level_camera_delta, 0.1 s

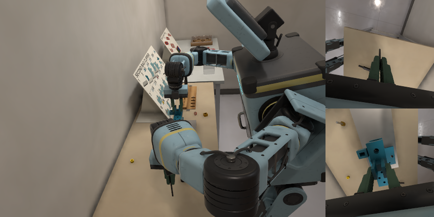R 7 618 1008, 0 100 -1, 99 0 -14, 27. L -41 631 568, 0 100 0, -99 0 15, 5. Base. Camera 851, -6 52 86, 99 11 0

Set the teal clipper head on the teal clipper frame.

R500501500500500500515 L500500500500500500496
